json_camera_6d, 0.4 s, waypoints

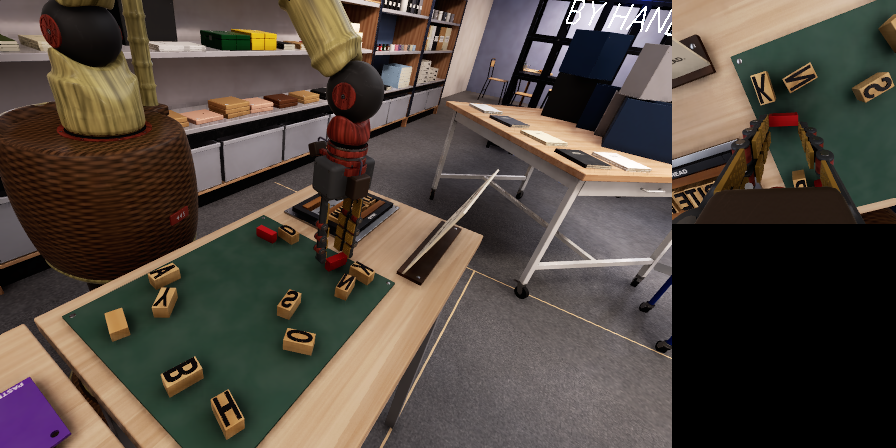R -5 44 626, -12 84 54, -77 26 -58, 41. Base. Camera 411, 12 -84 -53
{"arm": {"position": [-0.005, 0.044, 0.626], "rotation": [0.622, 0.482, -0.617, -0.774, 0.260, -0.577], "gripper": 0.041}, "base": [0.000, 0.000, 0.000]}

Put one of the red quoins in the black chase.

{"arm": {"position": [0.017, -0.012, 0.649], "rotation": [0.435, 0.524, -0.732, -0.893, 0.150, -0.424], "gripper": 0.038}, "base": [0.000, 0.000, 0.000]}
